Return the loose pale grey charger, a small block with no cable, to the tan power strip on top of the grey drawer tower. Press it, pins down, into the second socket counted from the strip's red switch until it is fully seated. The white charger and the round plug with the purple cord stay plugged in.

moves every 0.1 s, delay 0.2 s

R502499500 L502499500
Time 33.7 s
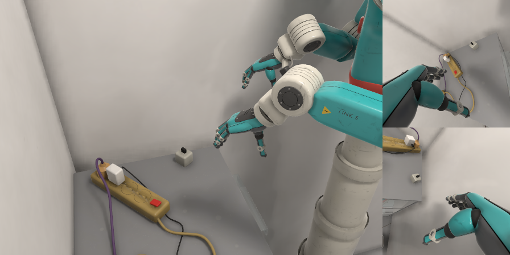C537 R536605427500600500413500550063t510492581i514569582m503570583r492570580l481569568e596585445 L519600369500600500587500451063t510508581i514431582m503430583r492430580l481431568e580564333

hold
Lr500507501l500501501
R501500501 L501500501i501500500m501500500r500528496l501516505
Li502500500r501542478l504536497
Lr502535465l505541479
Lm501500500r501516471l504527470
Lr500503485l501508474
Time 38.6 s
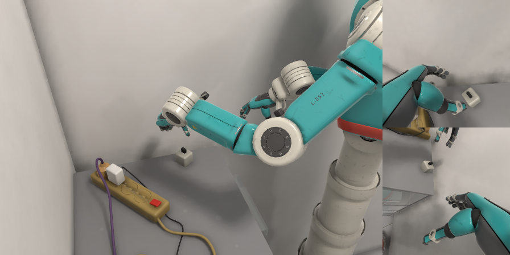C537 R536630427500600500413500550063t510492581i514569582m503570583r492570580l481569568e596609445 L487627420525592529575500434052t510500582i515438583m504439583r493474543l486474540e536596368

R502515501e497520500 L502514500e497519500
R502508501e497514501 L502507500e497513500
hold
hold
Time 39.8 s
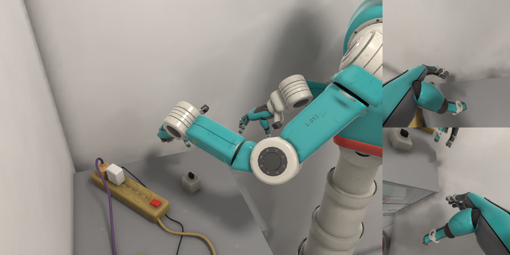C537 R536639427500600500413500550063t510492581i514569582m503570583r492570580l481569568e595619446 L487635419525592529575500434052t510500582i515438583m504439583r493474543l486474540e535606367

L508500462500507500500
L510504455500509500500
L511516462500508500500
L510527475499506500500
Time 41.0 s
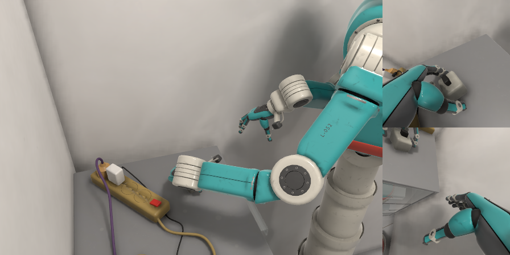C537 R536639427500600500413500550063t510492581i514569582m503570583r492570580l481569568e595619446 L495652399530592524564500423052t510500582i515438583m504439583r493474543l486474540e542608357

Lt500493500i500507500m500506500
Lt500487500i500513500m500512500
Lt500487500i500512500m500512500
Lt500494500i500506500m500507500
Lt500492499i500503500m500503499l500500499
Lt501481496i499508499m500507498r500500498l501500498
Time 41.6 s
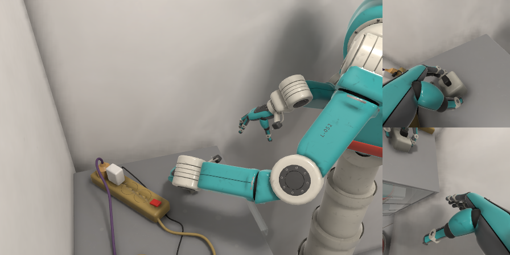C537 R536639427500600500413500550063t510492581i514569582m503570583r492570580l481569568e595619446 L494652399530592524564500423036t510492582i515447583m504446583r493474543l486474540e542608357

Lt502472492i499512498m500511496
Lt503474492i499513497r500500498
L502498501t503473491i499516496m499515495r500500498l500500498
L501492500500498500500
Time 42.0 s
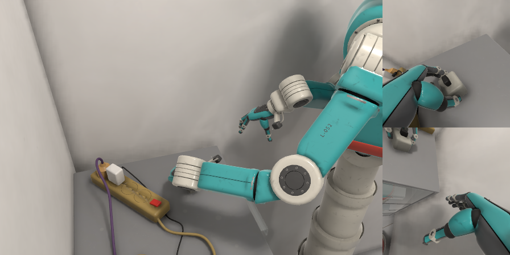C537 R536639427500600500413500550063t510492581i514569582m503570583r492570580l481569568e596619446 L494652399530592524564500423031t510489582i515448583m505448583r493474542l486474538e542608357

L500485500500495500500r500500498
L500483499500491501500r500500498l500500498
L499484499500488501500
L498485499501486500500
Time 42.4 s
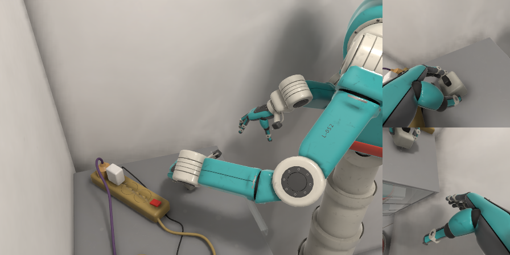C537 R536639427500600500413500550063t510492581i514569582m503570583r492570580l481569568e595619446 L494649399529592525566499425031t510489582i516449583m504449583r493474540l486474536e543608356

L498485499501483500500
L498485499500482500500
L497486499500482500500
L495489499500482500500
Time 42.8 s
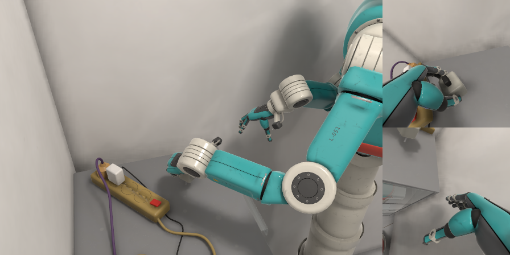C537 R536639427500600500413500550063t510492581i514569582m503570583r492570580l481569568e595619446 L492642398521592532583500444031t510489582i516449583m504449583r494474538l486474535e546607352

L493491499500482500500
L491494498500482500500
L489497497500482500500
L488498497500481500500
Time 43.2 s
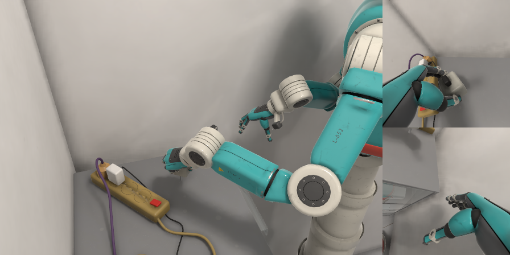C537 R536639427500600500413500550063t510492581i514569582m503570583r492570580l481569568e595619446 L489638398512592536595500468031t510489582i516449583m504449583r494474538l486474535e548608352

L488497497500481501500
L489497497500482501500
L489498497500482500500
L488498498500482500500
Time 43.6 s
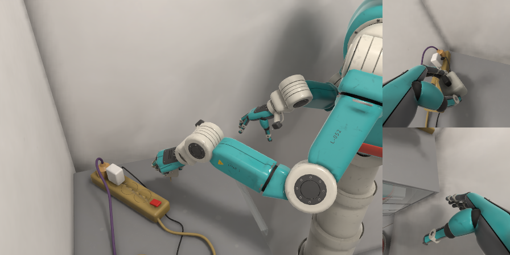C537 R536639427500600500413500550063t510492581i514569582m503570583r492570580l481569568e595619446 L483637396501592538600500496031t510489582i516449583m504449583r494474538l486474535e548611356

L488498498500482500500
L488497497500482500500
L488497497500482500500
L488497498500482501500
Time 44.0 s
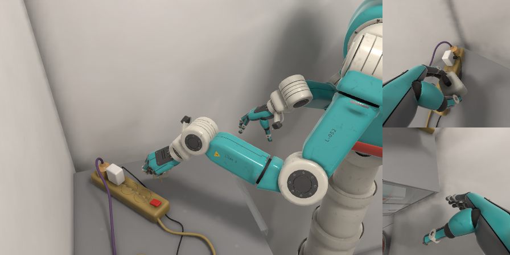C537 R536639427500600500413500550063t510492581i514569582m503570583r492570580l481569568e595619446 L478637395492592538598500520031t510489582i516449583m504449583r494474538l486474535e546612362

L488498498499482501500
L488498498499482500500
L489497498500482500500t504472490r500499499l500499499
L488497497500482501500
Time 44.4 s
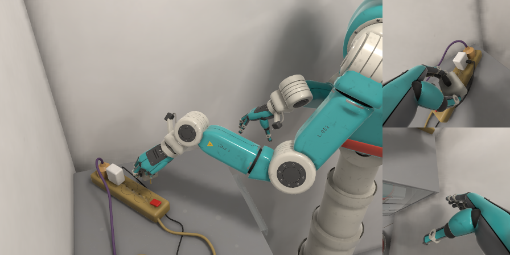C537 R536639427500600500413500550063t510492581i514569582m503570583r492570580l481569568e595619446 L470636393481592533587500549031t510489582i516449583m504449583r494474538l486474535e543613370

L488499497500482500500
L488500498500484500500
L489501498500487501500
L492502499500490501500
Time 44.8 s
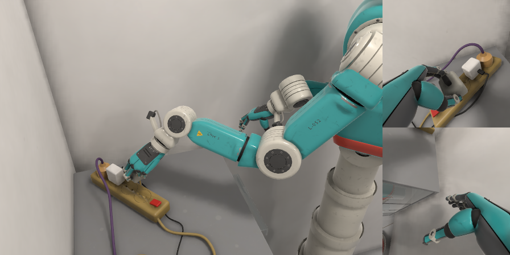C537 R536639427500600500413500550063t510492581i514569582m503570583r492570580l481569568e595619446 L465636392474592528573500568031t511489582i516449583m504449583r494473538l486473534e539610377

L495502499500493500500
hold
L501499500
hold
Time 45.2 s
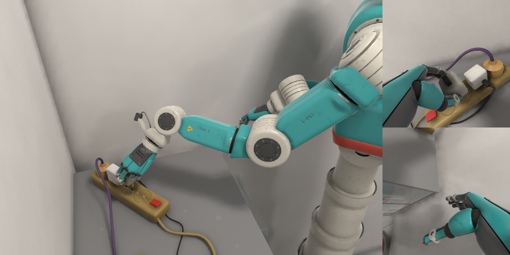C537 R536639427500600500413500550063t510492581i514569582m503570583r492570580l481569568e596619445 L460637391470592523562500579031t511489582i516449583m504449583r494473537l486473534e534607381

Lt501473490m500513496r500499499l500499500
hold
L501502500
L500505501500501499500
L500508502
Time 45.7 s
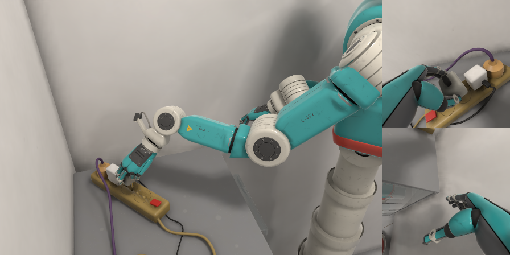C537 R536639427500600500413500550063t510492581i514569582m503570583r492570580l481569568e596619445 L460637391470592523561500579031t510489582i516449583m504449583r494472537l485472534e534606382

L501510501
L502509500
L502505500
L502502501
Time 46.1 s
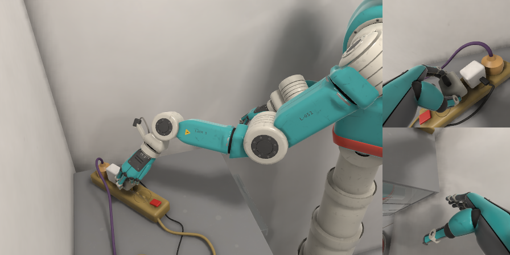C537 R536639427500600500413500550063t510492581i514569582m503570583r492570580l481569568e596619445 L459642392471593523562500579031t509489582i516449583m505449583r494472537l485472534e533605382

hold
L502498500t504473491
hold
hold
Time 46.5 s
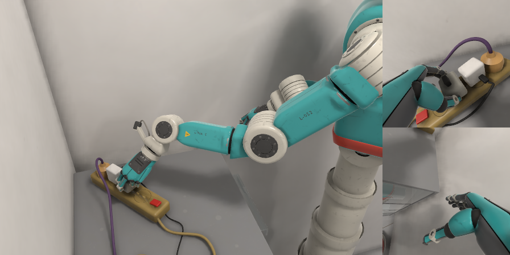C537 R536639427500600500413500550063t510492581i514569582m503570583r492570580l481569568e596619445 L459643392471593524562500579031t509489582i516449583m505449583r494472537l485472534e533605383

L502499500500498500500
L502500500501496500500
L502502500501497500500
L503503500
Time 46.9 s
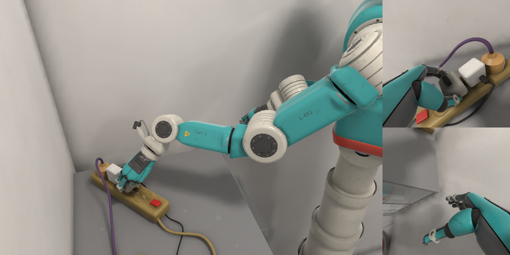C537 R536639427500600500413500550063t510492581i514569582m503570583r492570580l481569568e596619445 L459643392470593523560499580031t511489582i516449583m505449583r494472537l485472534e533605383

L503504500
L502505500
L502506500
L502507500
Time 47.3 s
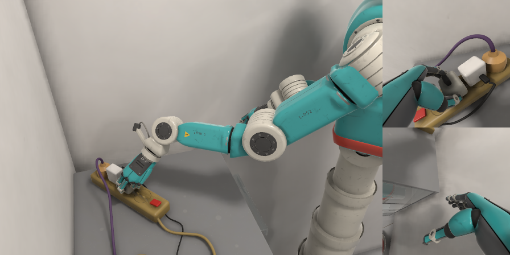C537 R536639427500600500413500550063t510492581i514569582m503570583r492570580l481569568e596619445 L459644392470592523559499581031t511489582i516449583m505449583r494472537l485472534e533605383

L502509500
L502511500
L501512500
L500499500
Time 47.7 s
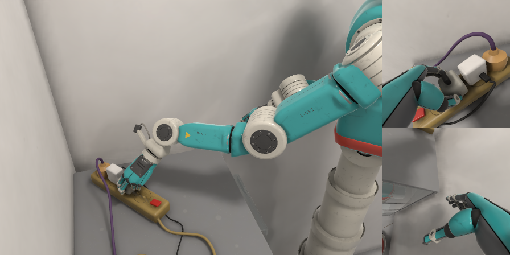C537 R536639427500600500413500550063t510492581i514569582m503570583r492570580l481569568e595619446 L460645392469592523559499581030t512490582i516449582m505450582r494472537l485472534e532604384

L501496500
hold
hold
hold
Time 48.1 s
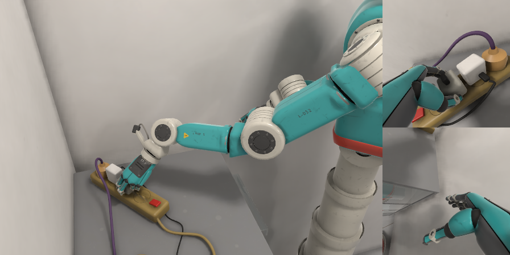C537 R535639427500600500413500550063t510492581i514569582m503570583r492570580l481569568e595619446 L459646392470593523559499581031t512490582i516449583m504450582r494472537l485472534e532604384

hold
L503498500
L503497500
hold
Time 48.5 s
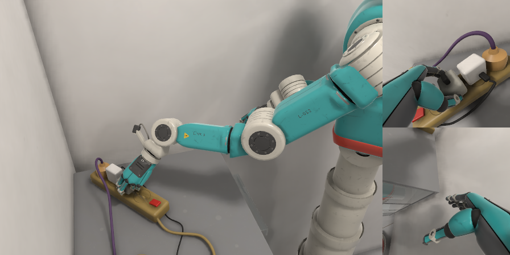C537 R536639427500600500413500550063t510492581i514569582m503570583r492570580l481569568e595619445 L459646392470593523559499581031t512490582i516449583m504449582r494472537l485472534e532604384

hold
Lt501478494i499511498m499510497
Lt500492499i500504499m500504499
Lt500501500i500499500m500499500
Lt500503500i500497500m500497500
Lt500505499i500495500m500495500
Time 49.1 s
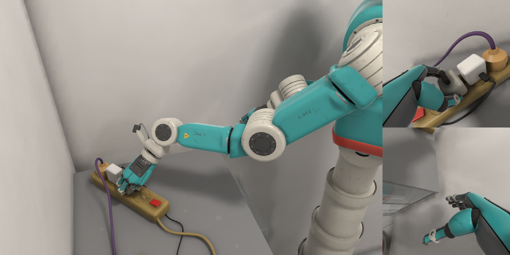C537 R536639427500600500413500550063t510492581i514569582m503570583r492570580l481569568e596619446 L459645392470593523559499581031t512490582i516449583m504449583r494472537l485472534e533605384

Lt499508500i500491500m500491500r500500502l500501502
L502498500t499506500i500495500m500495500r500501502l501502503
Lt499502500r500501505l500501502
L502497500t499499500r500500503l501501502
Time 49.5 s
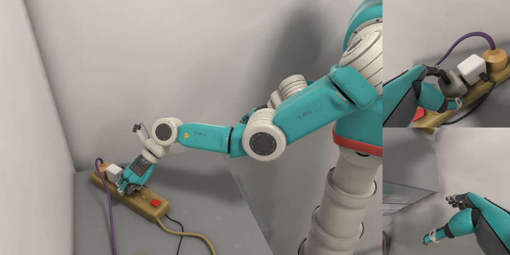C537 R536639427500600500413500550063t510492581i514569582m503570583r492570580l481569568e596619445 L459645392470593523559499581042t512495582i516443583m504444583r494472537l485472534e533604384

L504491499r500500502l500501502
L506482498r500500503l500501503
L507472496r500501502l500500502
L508464495
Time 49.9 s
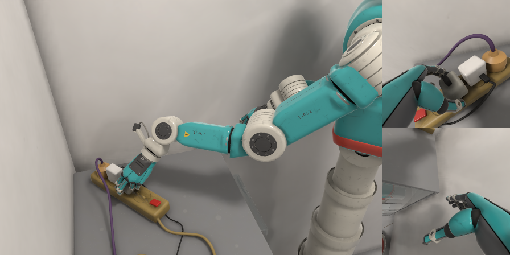C537 R536639427500600500413500550063t510492581i514569582m503570583r492570580l481569568e595619445 L460644392470593523559499581047t510497582i516441583m504441583r494473541l486474537e533605383

L509458494r500500501
L510456494
L508464496
L506476497
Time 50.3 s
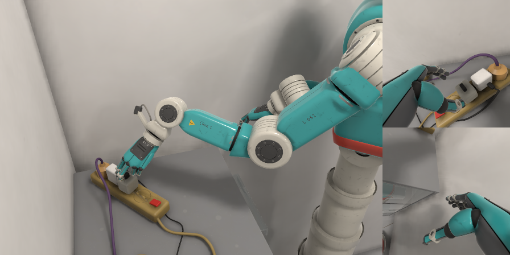C537 R536639427500600500413500550063t510492581i514569582m503570583r492570580l481569568e596619445 L462632390470592523559499581046t510497582i516441583m504441583r494474543l486474539e535607381

L504488498
hold
hold
hold
